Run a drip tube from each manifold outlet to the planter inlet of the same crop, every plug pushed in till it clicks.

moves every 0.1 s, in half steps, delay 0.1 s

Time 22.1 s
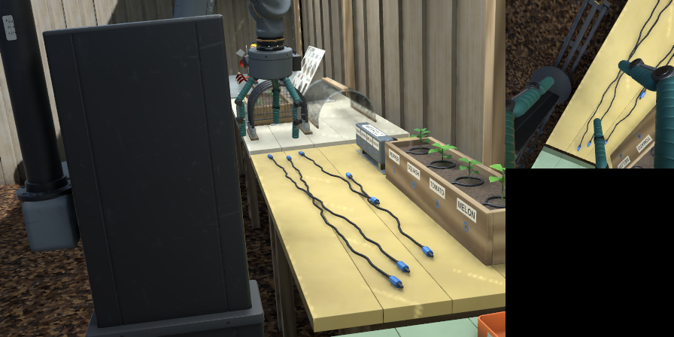C516 R506572579493599509522493597128e481462538

hold
B503500500
B511500500
B523500500
B535500500
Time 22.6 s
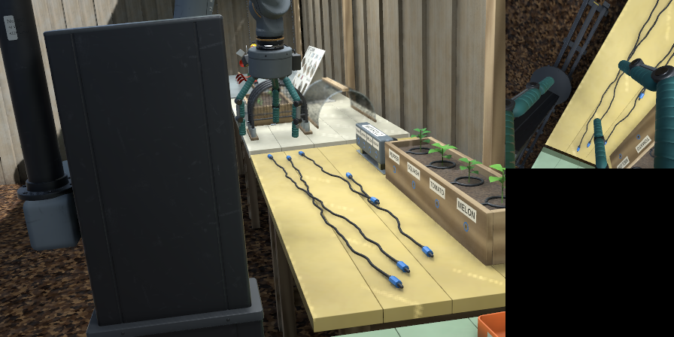C516 R506572583493599510522492597128e480462542

B544501500
B552501499
B558500499
B563500500
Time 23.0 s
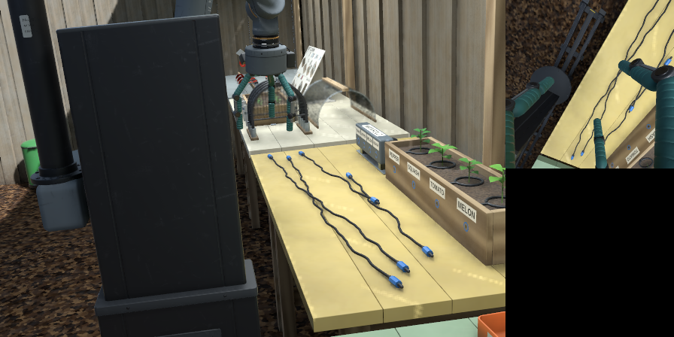C516 R504572605494599509522492597128e478462564

B565500500
B564501499
B563501499
B560500500
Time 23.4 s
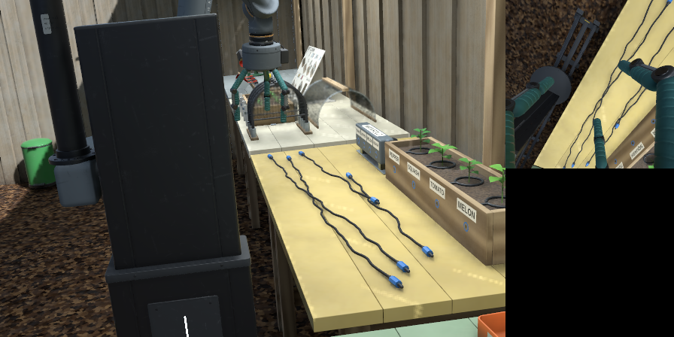C516 R502572634494599509522493597128e476462593

B554500500
B546501500
B536501500
B526500500
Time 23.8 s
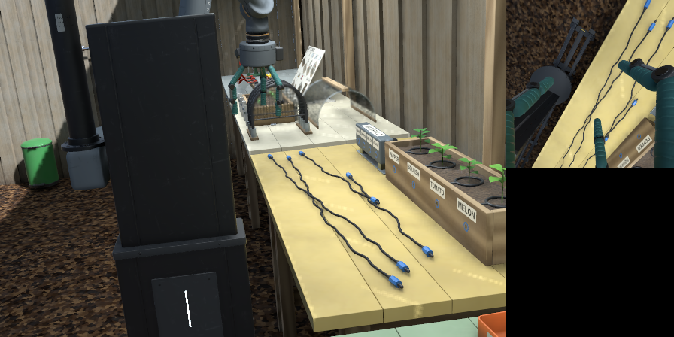C516 R499572656494599509522493597128e474462614

B516500499
hold
hold
hold
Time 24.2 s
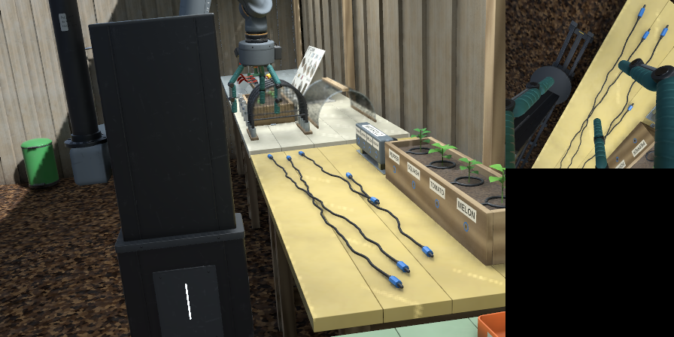C516 R500572659494599509522493597128e474462618

hold
hold
hold
hold
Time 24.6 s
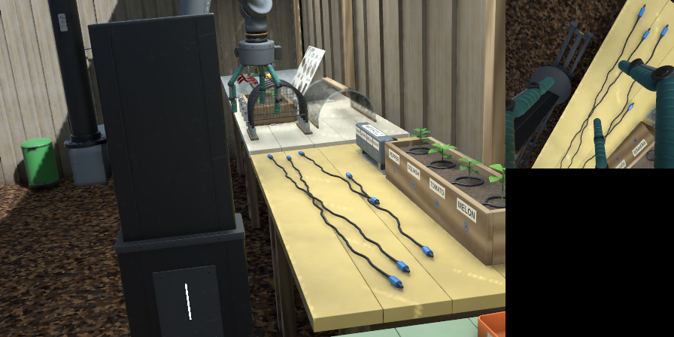C516 R500572659494599509522493597128e474462618

R513508495504496508460
R528520490507490514460
R544528484514486519460
R551532481522486522460
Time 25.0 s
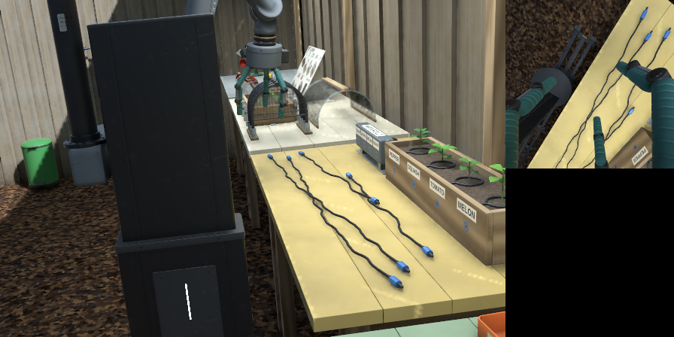C516 R505576657484598514516489598113e484464618

R552532480525488520460
R554532481530488516460
R556532482534490511460
R556532482536492507460
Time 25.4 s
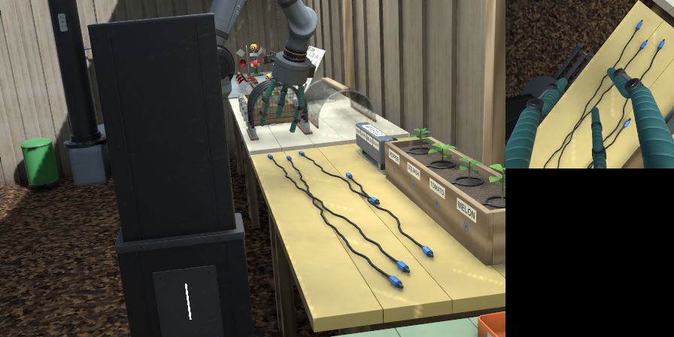C516 R516583653470590532510469595078e506470613

R559536480538494501460
R566540477537498496461
R576544474532502492500
R581548473528504487500
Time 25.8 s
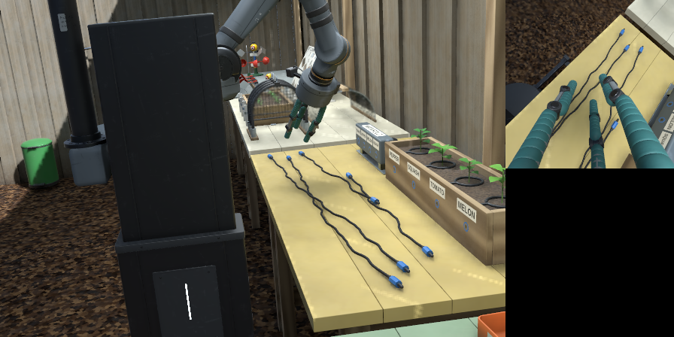C516 R531592648470578554508445583041e528481603

R584550472522506486500
R586550469516508484500
R586552469512508482500
R585554470511506481500
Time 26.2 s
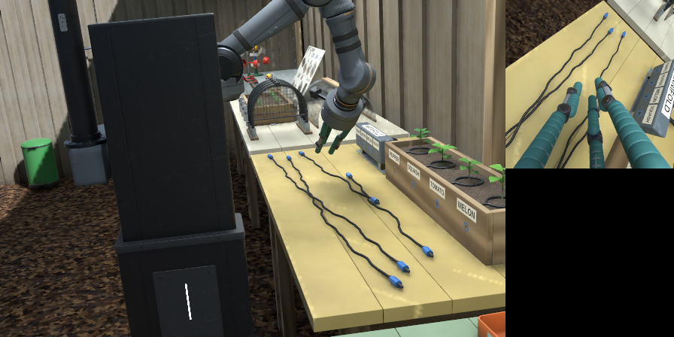C516 R550603642481572566505433574030e542495593

R580554474508504481500
R572556483506502480500
R544550498505498482500
R517540514504494486500
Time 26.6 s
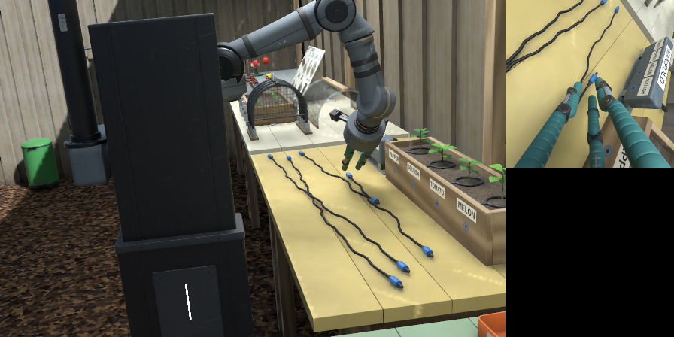C516 R564615638491570571496429570030e549509587

R503522514
hold
R500500500
hold
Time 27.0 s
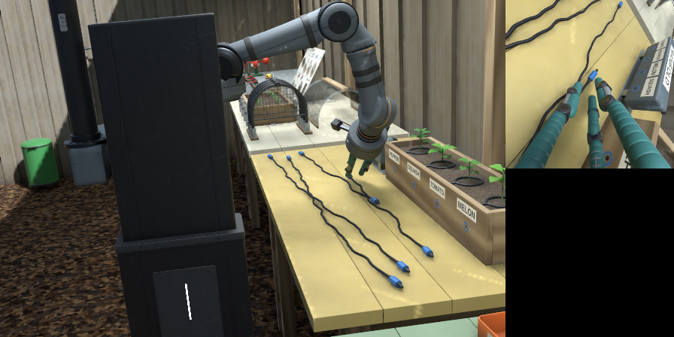C516 R565618640492570571493428569030e549512588

R499500504500500500488
R496500524
R494502542
R494516537
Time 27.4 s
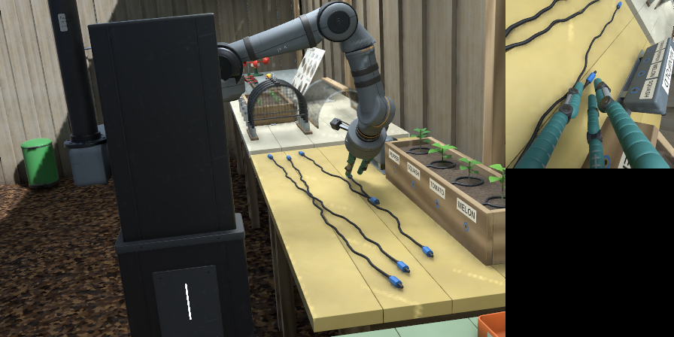C516 R564618644492569572493428569018e549512592

R497528522
R499524509
R499516502
R501510498
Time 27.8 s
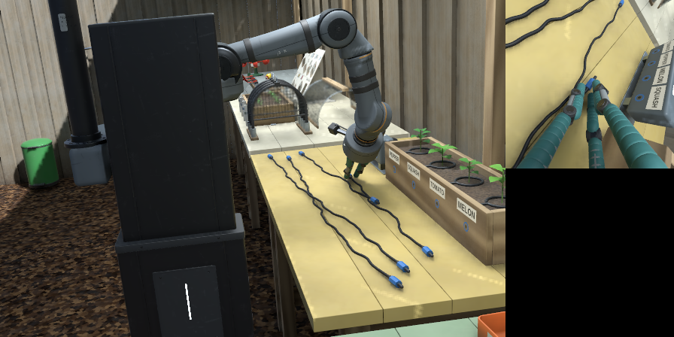C516 R564623647492569572493428569017e549516594

R501508498
hold
hold
R503508502499500497483
